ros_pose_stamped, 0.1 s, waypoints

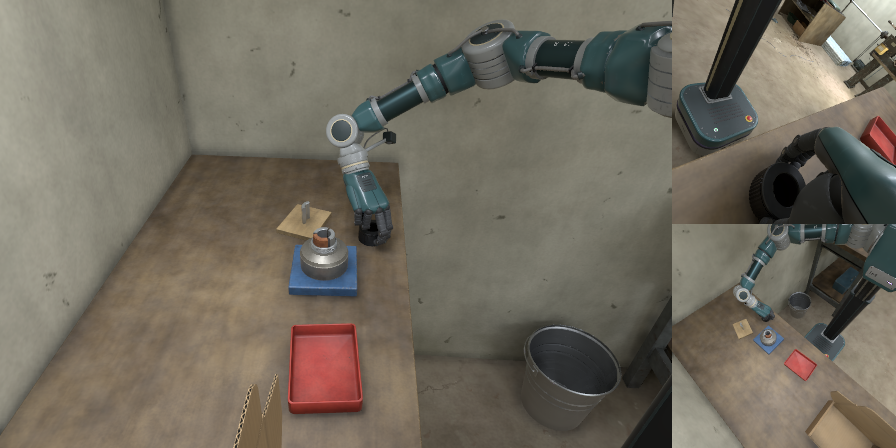R 450 -378 871, 0 0 -100, -47 88 0, 52, tips 15 13 125, 24 79 126, 7 80 125, -10 43 56, -22 42 51. Base. Camera 521 442 1486, 1 -81 -59, -100 -2 1
pose: {position: {x: 0.4499, y: -0.3784, z: 0.8715}, orientation: {x: 0.244, y: -0.970, z: -0.001, w: 0.001}}
gripper: {position: 0.0517}
thumb: {thumb_x: 0.0151, thumb_y: 0.0126, thumb_z: 0.1245}
index: {index_x: 0.0241, index_y: 0.0790, index_z: 0.1256}
middle: {middle_x: 0.0067, middle_y: 0.0797, middle_z: 0.1254}
ring: {ring_x: -0.0100, ring_y: 0.0431, ring_z: 0.0557}
little: {little_x: -0.0219, little_y: 0.0417, little_z: 0.0508}
base: {forward: 0.0000, left: 0.0000, turn_left: 0.000}

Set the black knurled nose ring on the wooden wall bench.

pose: {position: {x: 0.4487, y: -0.3790, z: 0.8708}, orientation: {x: 0.244, y: -0.970, z: -0.001, w: 0.001}}
gripper: {position: 0.0385}
thumb: {thumb_x: 0.0151, thumb_y: 0.0116, thumb_z: 0.1245}
index: {index_x: 0.0242, index_y: 0.0800, index_z: 0.1256}
middle: {middle_x: 0.0068, middle_y: 0.0808, middle_z: 0.1254}
ring: {ring_x: -0.0103, ring_y: 0.0427, ring_z: 0.0560}
little: {little_x: -0.0208, little_y: 0.0399, little_z: 0.0523}
base: {forward: -0.0001, left: 0.0000, turn_left: 0.000}
